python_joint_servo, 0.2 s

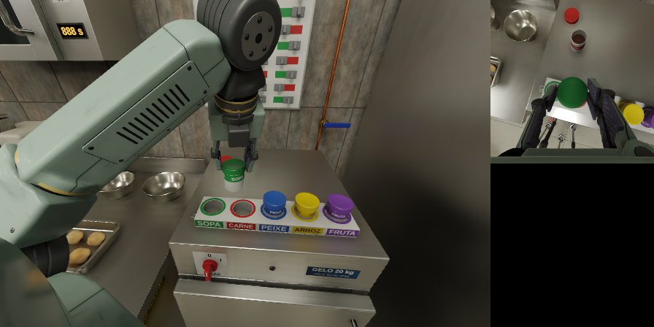R joints -104 110 39 112 71 114 -63, 500 265 152, 30 29 -91, 70 -71 0, 52. Torso joints 619. Base. Camera 231 51 344, 71 49 -50, 56 -83 0
arm.servo_j([-1.818, 1.926, 0.683, 1.956, 1.243, 1.992, -1.107])
arm.gripper.move(0.052)
torso.move(0.619)
base.move(0.000, 0.000, 0.000)

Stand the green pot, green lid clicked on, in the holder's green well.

arm.servo_j([-1.973, 1.912, 0.712, 1.999, 1.233, 1.925, -1.040])
arm.gripper.move(0.042)
